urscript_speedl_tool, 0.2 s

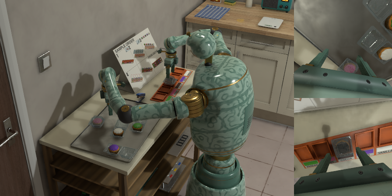R 139 1194 2227, 0 100 -1, 39 1 92, 79. L -218 1198 1830, 0 100 1, 20 1 -98, 88. Base. Camera 1275, 0 53 85, 100 1 0

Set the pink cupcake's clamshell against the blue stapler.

speedl(in_tool([0.000, 0.000, 0.000, 0.00, 0.00, 0.00]), a=5) # right
rq_move(73) # right
speedl(in_tool([0.001, 0.008, 0.001, 0.01, -0.03, -1.58]), a=5) # left
rq_move(51) # left
set_base([0.000, 0.000, 0.00])
